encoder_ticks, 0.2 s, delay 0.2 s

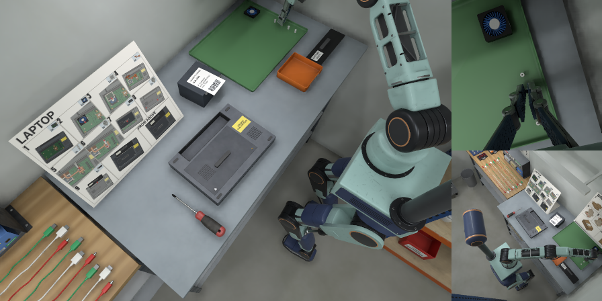R joints 39 62 6 52 1 57 -35, 622 -400 37, 20 -1 -98, -5 -100 0, 7. Torso joints 355. Base. Camera 179 574 884, 27 -36 -89, -79 -61 0
2493,2752,2115,2639,2065,2693,1652,7,355,0,0,2048

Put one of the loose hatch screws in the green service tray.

2493,2752,2115,2639,2065,2693,1652,23,355,0,0,2048
